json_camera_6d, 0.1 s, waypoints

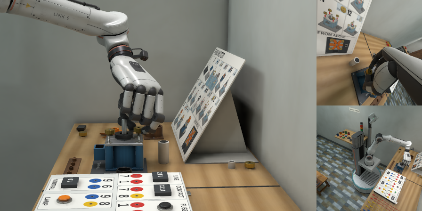R -54 71 1261, -15 99 5, 68 13 -72, 14, tips 24 42 155, 24 91 157, 9 63 101, -14 58 88, -31 56 80. Base. Camera 390, 0 -98 -19
{"arm": {"position": [-0.054, 0.071, 1.261], "rotation": [0.720, 0.073, 0.691, 0.679, 0.135, -0.722], "gripper": 0.014, "thumb": [0.024, 0.042, 0.155], "index": [0.024, 0.091, 0.157], "middle": [0.009, 0.063, 0.101], "ring": [-0.014, 0.058, 0.088], "little": [-0.031, 0.056, 0.080]}, "base": [0.000, 0.000, 0.000]}

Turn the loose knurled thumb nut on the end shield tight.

{"arm": {"position": [-0.056, 0.073, 1.264], "rotation": [0.712, 0.121, 0.692, 0.679, 0.134, -0.722], "gripper": 0.006, "thumb": [0.025, 0.048, 0.153], "index": [0.025, 0.086, 0.155], "middle": [0.009, 0.062, 0.104], "ring": [-0.014, 0.057, 0.093], "little": [-0.030, 0.056, 0.084]}, "base": [0.000, 0.000, 0.000]}
